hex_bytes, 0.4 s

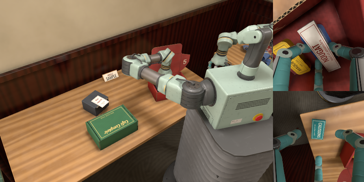R 499 867 1122, 0 100 0, -100 0 10, 83, tips 0 -50 147, 42 24 146, -42 25 147. L 181 973 1128, 0 100 0, -95 0 -30, 40, tips 0 33 147, 21 -13 145, -23 -13 145. Base. Camera 1796, 0 67 74, 100 0 0

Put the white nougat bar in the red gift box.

7FB8068427FE80378046D80076980089984D7FE76A84680080C80175C800800800D2C80086781A8037B68138057C9807800800800
